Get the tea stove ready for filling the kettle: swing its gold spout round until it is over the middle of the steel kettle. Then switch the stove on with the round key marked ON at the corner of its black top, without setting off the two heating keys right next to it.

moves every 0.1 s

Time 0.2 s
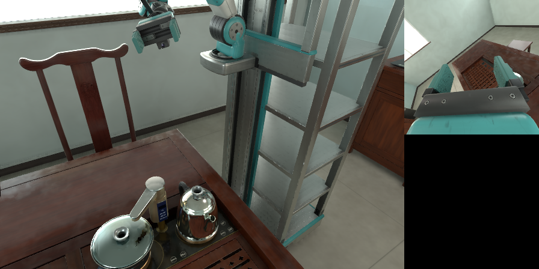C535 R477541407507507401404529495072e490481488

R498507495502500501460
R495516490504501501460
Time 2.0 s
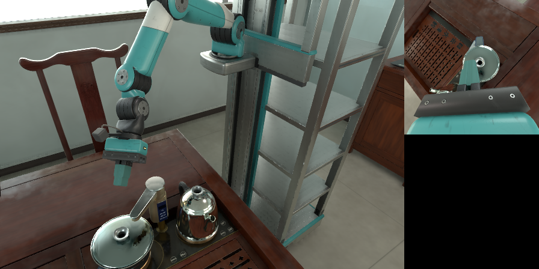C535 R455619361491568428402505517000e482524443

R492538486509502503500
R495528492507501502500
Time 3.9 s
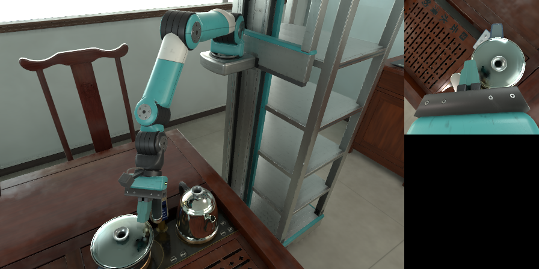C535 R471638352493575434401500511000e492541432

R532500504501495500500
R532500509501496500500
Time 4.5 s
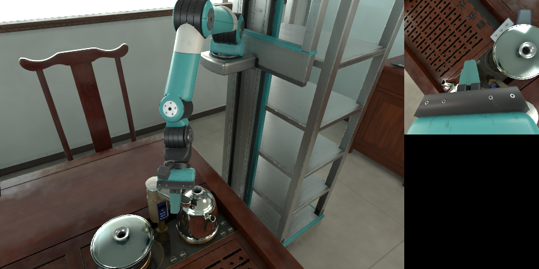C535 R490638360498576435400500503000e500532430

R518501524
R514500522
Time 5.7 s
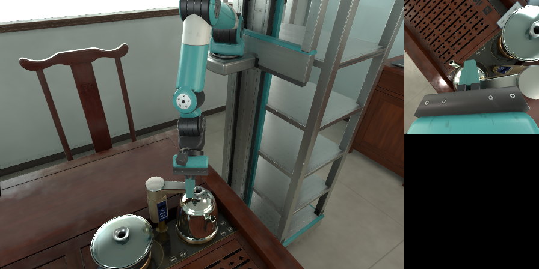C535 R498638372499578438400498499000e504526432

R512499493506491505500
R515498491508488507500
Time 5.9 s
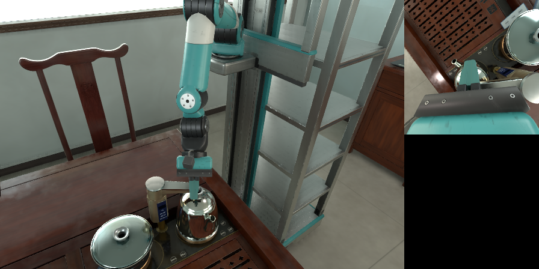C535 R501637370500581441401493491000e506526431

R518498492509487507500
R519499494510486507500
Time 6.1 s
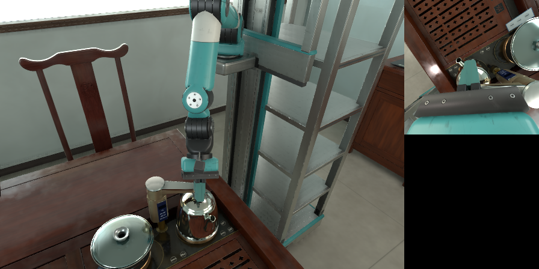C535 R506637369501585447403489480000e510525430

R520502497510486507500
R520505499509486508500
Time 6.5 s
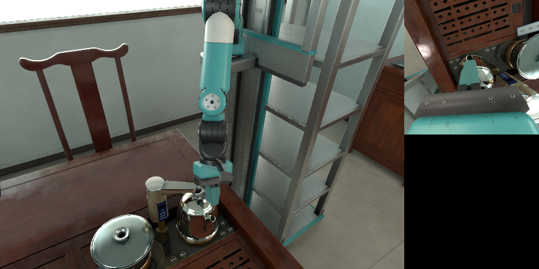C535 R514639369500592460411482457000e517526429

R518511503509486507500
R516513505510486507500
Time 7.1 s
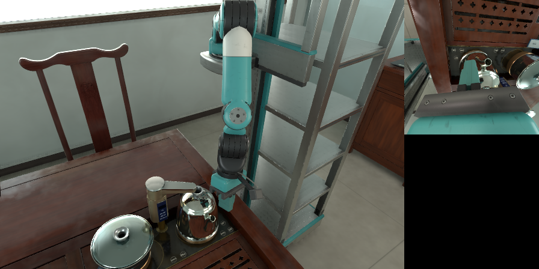C535 R524649372493598479434480428000e527534425

R508519506509486508500
R507519507509486508500
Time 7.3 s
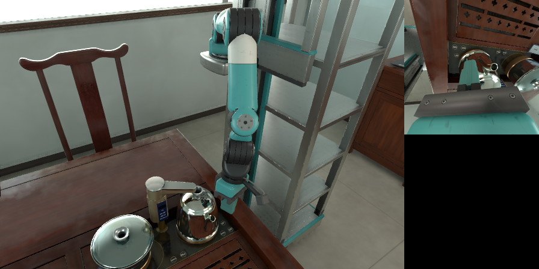C535 R525653374489598485444481420000e531538424

R505519506510486508500
R503519506509486508500
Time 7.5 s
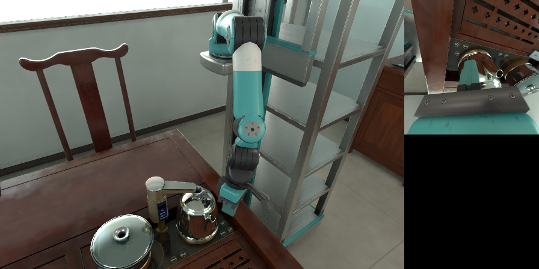C535 R526658375484598491454484413000e534543424

R503521506509486508500
R502520506509486507500
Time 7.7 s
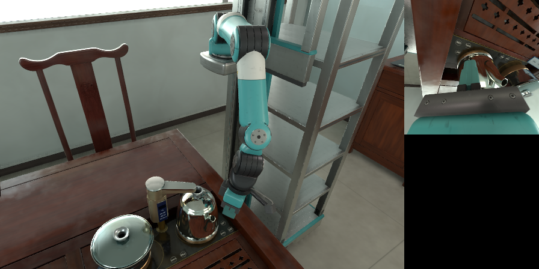C535 R527662376479598496464488407000e536548423

R500521505510486507500
R499524506509487507500
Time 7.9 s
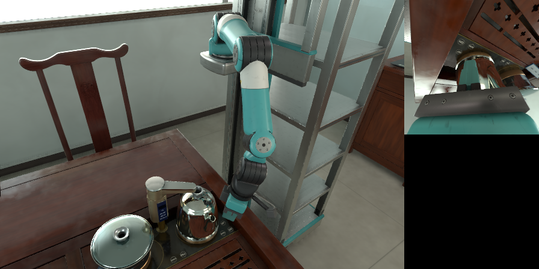C535 R526667377474597500475493404000e539554423

R499528506507488507500
R498529506506490506500
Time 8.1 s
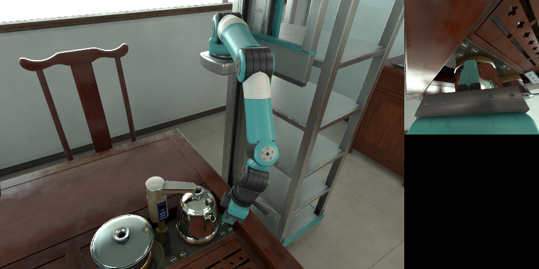C535 R526673379469595503484497401000e541562423

R497525504504493504500
R498520503502496502500
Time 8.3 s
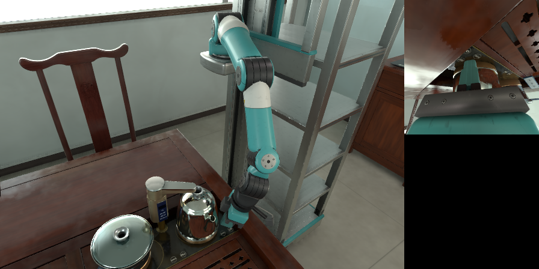C535 R525679380466594504488500401000e542569424

R499513501
R499507501500500500500
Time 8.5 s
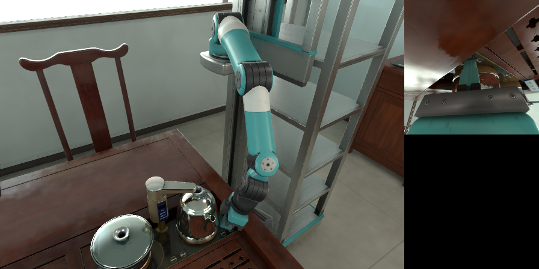C535 R525681380466594504489500401000e542572425

hold
hold
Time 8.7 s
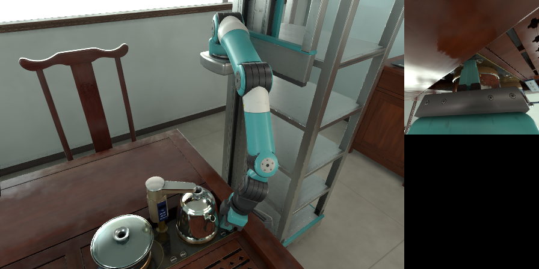C535 R525681380466594504489500401000e542573425

R500503500
R500505500
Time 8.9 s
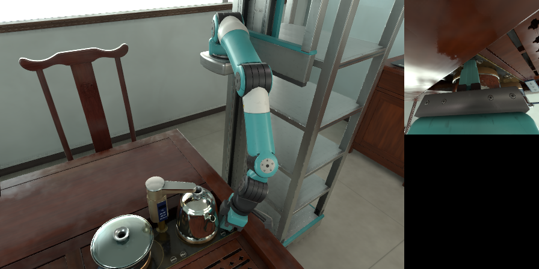C535 R525682380466594504489500401000e542574425

R500506500
R500505500
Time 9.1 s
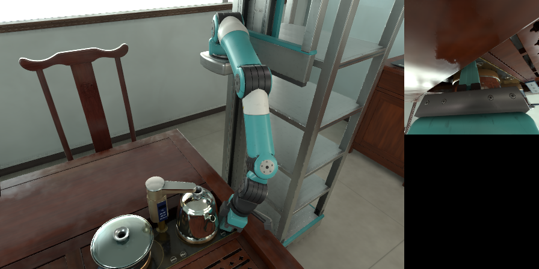C535 R525683380466594504489500401000e542575425

R500506500
R500505500
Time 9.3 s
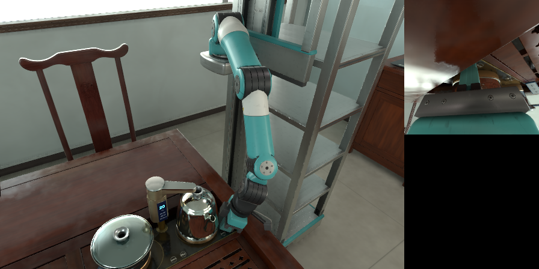C535 R525684380466594504488500401000e542576425

R500506500
R500505500
R500498500
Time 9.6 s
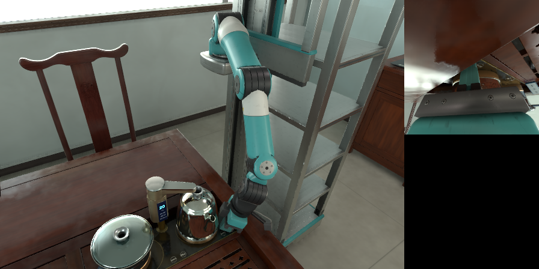C535 R525684380466594504489500401000e542576425

R501487499
R505473494
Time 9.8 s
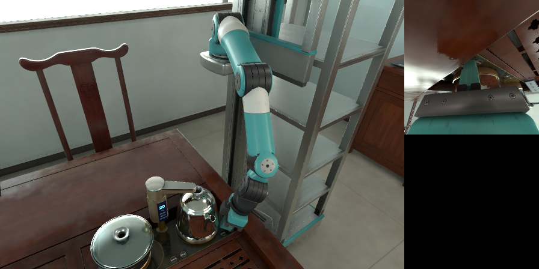C535 R526680380466594504489500401000e542574425

R509464489
R507477493
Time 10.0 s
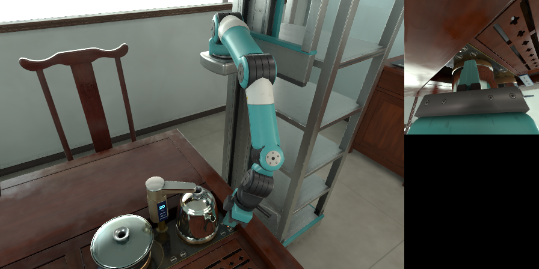C535 R528672377466594503489500401000e543567424

R502492498
hold
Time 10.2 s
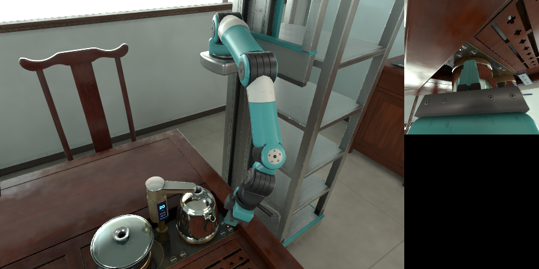C535 R528672377466594504489500401000e544565424

hold
R502496499499502499540
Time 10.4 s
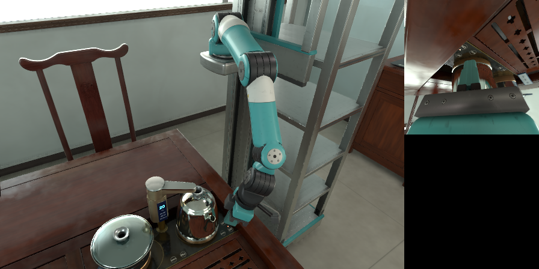C535 R528672377466594504488500401000e544565424

R505490499498503497540
R510481498496505494540
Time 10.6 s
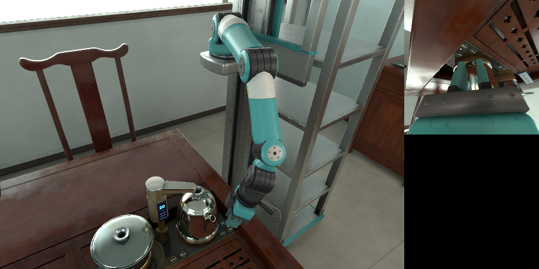C535 R530669377469595503485498401032e544562424

R515473498494507492540
R520466499493509489540
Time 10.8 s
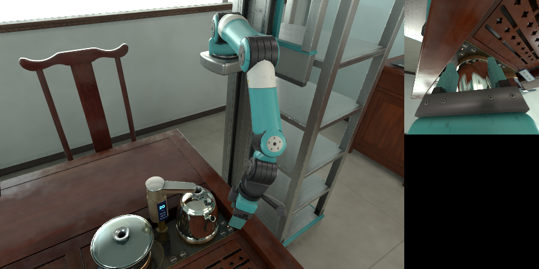C535 R533662376476597500479494402071e543555423

R523462500492510487533
R524461501491511487500
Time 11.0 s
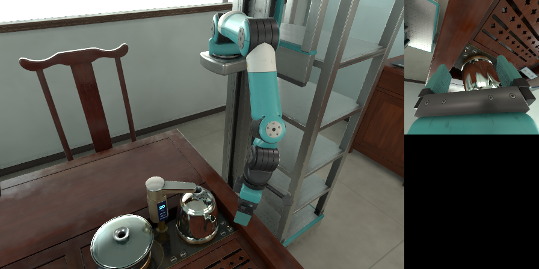C535 R538654377486599495471491405094e542544424

R525461502491511487500
R523465503492510488500
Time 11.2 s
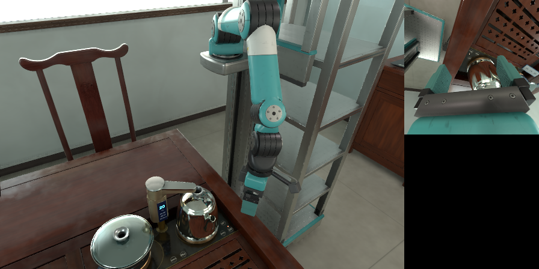C535 R544645377495599489462488408094e541534426

R519471503494508490500
R513479502496506493500
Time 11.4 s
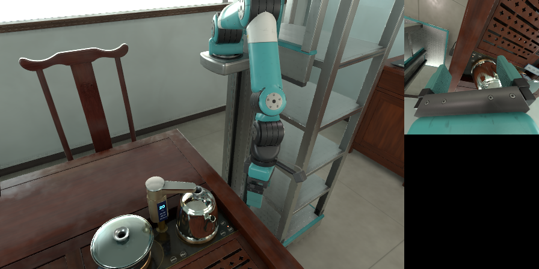C535 R548639378501599485456487411094e541527429

R508488501498504496500
R504495500499501498500
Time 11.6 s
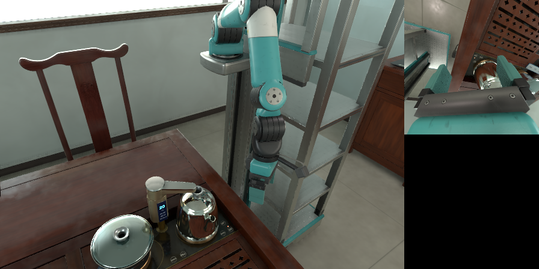C535 R549637378503599484453487412094e541524430

hold
hold
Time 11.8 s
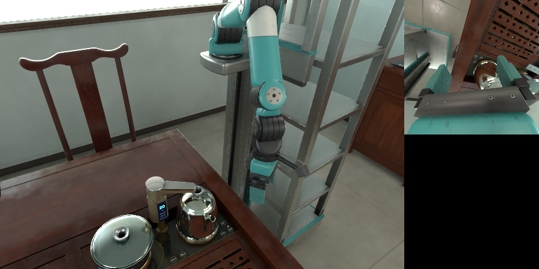C535 R549637378503599484454487412094e541523430

R500500500
hold
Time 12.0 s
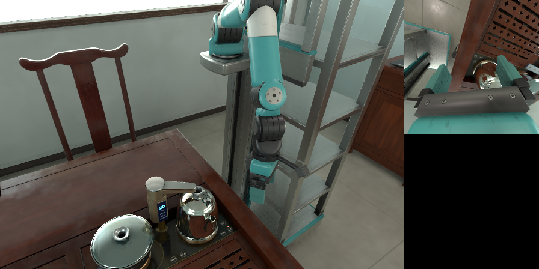C535 R549637378503599484454487412094e541523430

hold
hold
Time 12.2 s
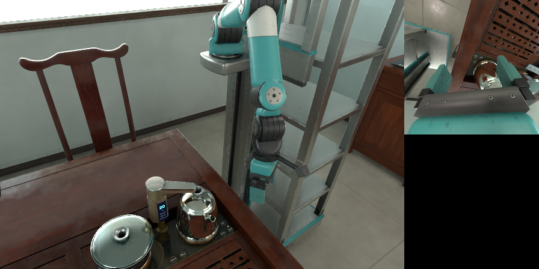C535 R549637378503599484454487412094e541523430

hold
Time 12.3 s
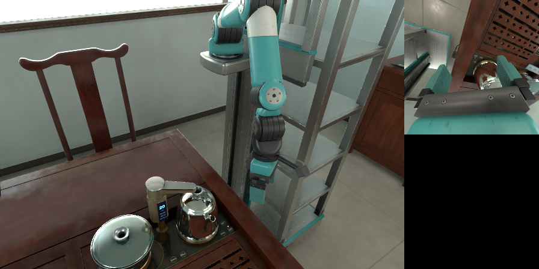C535 R549637378503599484454487412094e541523430

hold
hold
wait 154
done
